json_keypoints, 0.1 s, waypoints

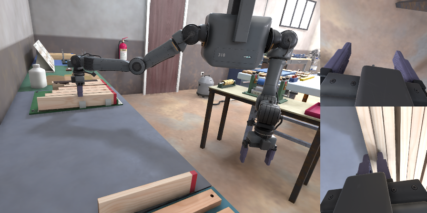R 41 -895 99, 1 -2 -100, -85 -53 1, 17. L 460 53 26, 0 0 -100, 0 -100 0, 94. Base. Camera 1155 -330 489, -93 -4 -35, -7 99 7
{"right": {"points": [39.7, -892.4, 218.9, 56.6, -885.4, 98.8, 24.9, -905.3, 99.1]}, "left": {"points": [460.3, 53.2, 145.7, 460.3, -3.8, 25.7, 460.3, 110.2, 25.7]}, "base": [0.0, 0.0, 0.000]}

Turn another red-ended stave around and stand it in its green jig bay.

{"right": {"points": [39.3, -891.9, 218.9, 57.4, -883.7, 98.8, 23.1, -905.1, 99.0]}, "left": {"points": [460.5, 52.8, 146.4, 460.6, -4.2, 26.4, 460.6, 109.8, 26.4]}}
